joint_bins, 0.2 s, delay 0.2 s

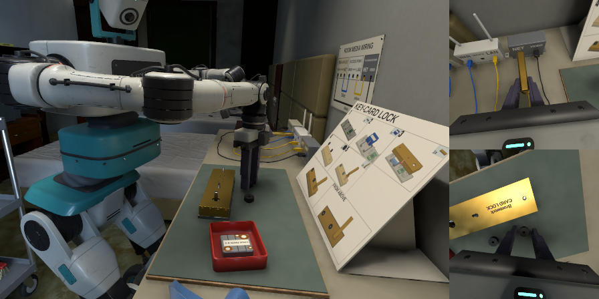R joints 88 -3 -91 74 -92 89 -91, 444 83 25, 0 0 -100, 21 98 0, 42. L joints 108 92 -104 135 -118 75 61, 435 401 104, 55 14 -82, 26 -97 0, 21. Torso joints 238. Base. Camera 609 -606 344, -32 90 -30, 94 35 4

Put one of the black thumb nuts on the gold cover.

128 128 128 128 128 128 128 32 128 128 128 128 128 128 128 23 128 128 128 128
